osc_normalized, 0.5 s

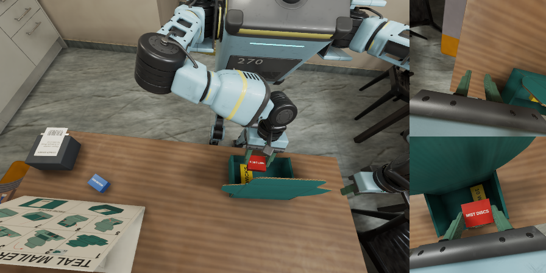R 473 -34 924, 33 -3 -94, -7 -100 1, 59. L 560 252 929, 1 1 -100, 1 -100 -1, 30. Base. Camera 705 -225 1497, -48 2 -87, -3 100 4

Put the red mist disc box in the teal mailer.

[0.251, 0.400, -0.070, 0.001, -0.001, 0.101, -0.01, 0.000, 0.000, 0.000, 0.000, 0.000, 0.000, 0.46, 0.000, 0.000, 0.000]
